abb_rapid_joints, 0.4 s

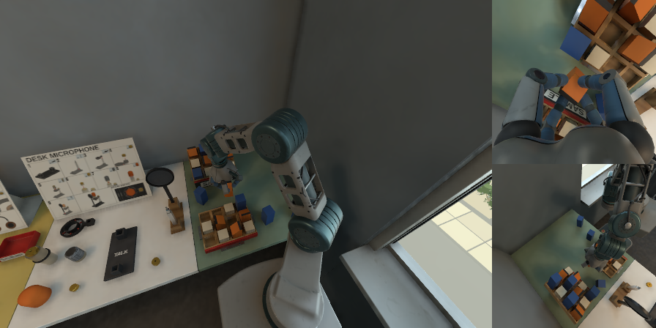R joints 38 -75 26 104 11 52 -52, 524 86 125, 4 -11 -99, 17 98 -11, 35, tips 0 -27 156, 23 0 155, 0 27 157, -25 0 156. Torso joints 585. Base. Camera 18 142 779, 67 -19 -72, -27 -96 0
MoveAbsJ [38.3,-74.5,25.5,103.8,11.0,52.0,-52.4], vmax, fine, tool0;
g_MoveTo 35.4;
Set_thumb [0.0,-27.3,156.3];
Set_index [22.6,0.0,155.4];
Set_middle [0.0,27.1,156.5];
Set_ring [-24.8,0.0,156.1];
Set_torso [585.4];
Set_base [0.0,0.0,0.0];

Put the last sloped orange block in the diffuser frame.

MoveAbsJ [29.4,-80.2,25.0,104.6,9.7,53.0,-47.5], vmax, fine, tool0;
g_MoveTo 20.8;
Set_thumb [0.0,-21.1,154.1];
Set_index [21.5,-1.0,155.2];
Set_middle [-2.0,15.1,151.5];
Set_ring [-17.9,-1.0,152.9];
